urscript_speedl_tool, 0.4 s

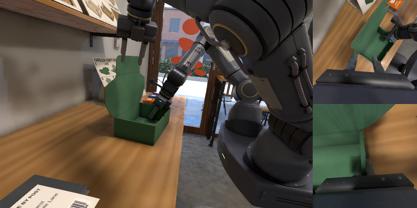R 2 283 762, -43 89 13, 29 0 96, 9. L -79 19 557, -17 91 37, 97 8 25, 44. Base. Camera 1125, 2 28 96, 100 -9 0

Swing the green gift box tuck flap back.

speedl(in_tool([0.000, 0.000, 0.000, 0.00, 0.00, 0.00]), a=5) # right
rq_move(255) # right
speedl(in_tool([0.061, -0.032, -0.011, -0.19, 0.12, 0.62]), a=5) # left
rq_move(152) # left
set_base([0.000, 0.000, 0.000])
